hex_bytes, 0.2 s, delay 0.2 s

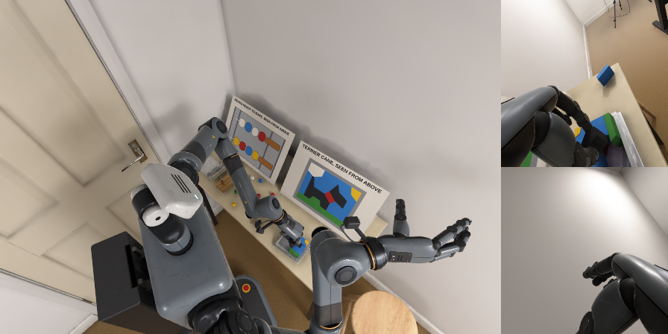R 324 576 265, 64 13 76, 76 -23 -60, 96, tips 17 -13 122, 29 106 123, 6 107 125, -18 107 121. L 68 1155 446, 1 100 3, -88 0 47, 10, tips 16 -28 123, 25 -63 125, 6 -45 63, -14 -43 56. Base. Camera 1249, -7 81 58, 100 9 0

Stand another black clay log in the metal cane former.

8008008008008008000008008008008008008008008008008008008008257FC8017D47087DAFFF800800800800800800800800800800800800800800800
